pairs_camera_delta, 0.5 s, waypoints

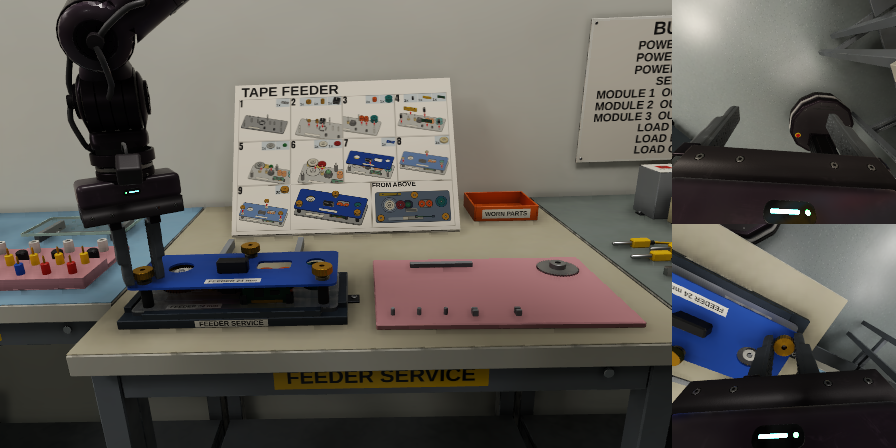R -240 59 624, 4 95 31, -86 19 -48, 25. L -423 74 307, 4 95 31, 65 -26 71, 110. Base. Camera 307, -4 -95 -31

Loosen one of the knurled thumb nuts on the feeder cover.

R: position x=-1 y=-2 z=+1 rotation rx=-2.4 ry=-60.3 rz=-19.5 grip=-25 | L: position x=+0 y=+0 z=+0 rotation rx=+0.0 ry=+0.0 rz=+0.1 | base forward=+0 left=+0 turn_left=+0.0
